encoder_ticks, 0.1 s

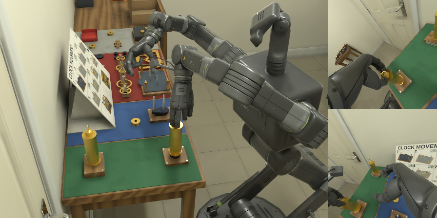R joints -34 91 70 124 104 -56 68, 414 -262 263, 15 75 -64, 98 -19 0, 62, tips 15 8 125, 24 85 126, 7 85 125, -10 40 66, -21 39 59. L joints 134 -6 -101 93 111 -108 149, 375 -45 178, 0 0 -100, -50 -86 0, 20, tips 15 -29 124, 24 -63 126, 7 -63 125, -10 -40 66, -22 -39 59. Torso joints 239. Base. Camera 795 825 969, -31 -73 -61, -92 40 0
1663,3081,2842,3459,3233,1413,2823,62,15,8,125,24,85,126,7,85,125,-10,40,66,-21,39,59,3578,1985,895,3105,3307,822,3738,20,15,-29,124,24,-63,126,7,-63,125,-10,-40,66,-22,-39,59,239,0,0,2048

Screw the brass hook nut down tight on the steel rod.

1663,3081,2842,3458,3233,1412,2823,62,15,8,125,24,85,126,7,85,126,-10,40,65,-21,39,59,3562,2002,920,3134,3264,822,3702,3,16,-40,121,23,-58,124,6,-59,123,-10,-40,63,-22,-39,57,238,0,0,2048
